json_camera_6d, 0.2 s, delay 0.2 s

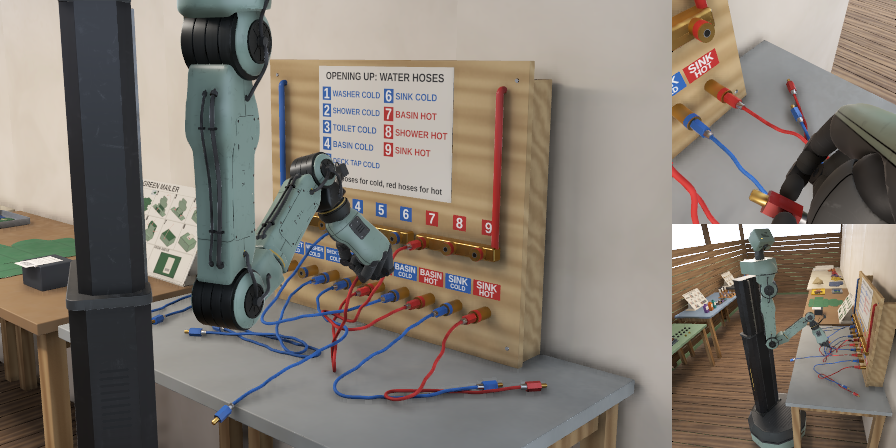R 57 103 1754, -6 71 70, 86 40 -33, 3, tips 21 39 128, 24 70 131, 8 54 76, -14 51 68. Base. Camera 683, -1 -98 -20
{"arm": {"position": [0.057, 0.103, 1.754], "rotation": [0.512, -0.582, 0.632, 0.857, 0.400, -0.326], "gripper": 0.003, "thumb": [0.021, 0.039, 0.128], "index": [0.024, 0.070, 0.131], "middle": [0.008, 0.054, 0.076], "ring": [-0.014, 0.051, 0.068]}, "base": [0.000, 0.000, 0.000]}

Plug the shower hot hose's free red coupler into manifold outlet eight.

{"arm": {"position": [0.156, 0.083, 1.813], "rotation": [0.707, -0.556, 0.436, 0.702, 0.483, -0.523], "gripper": 0.000, "thumb": [0.025, 0.063, 0.115], "index": [0.029, 0.048, 0.116], "middle": [0.008, 0.054, 0.076], "ring": [-0.014, 0.051, 0.068]}, "base": [0.000, 0.000, 0.000]}
